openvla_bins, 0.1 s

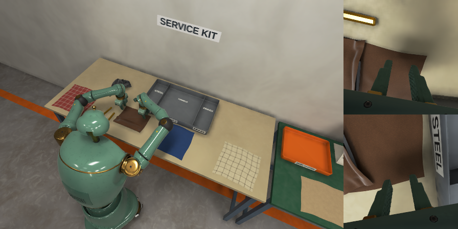R -207 9 1545, -4 57 82, 40 -74 53, 30. L -390 -63 1586, -5 56 83, 41 -74 53, 30. Base. Camera 1287, 7 -62 -78

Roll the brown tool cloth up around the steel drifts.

129 127 130 127 128 128 70 129 127 131 126 127 128 69 128 128 128
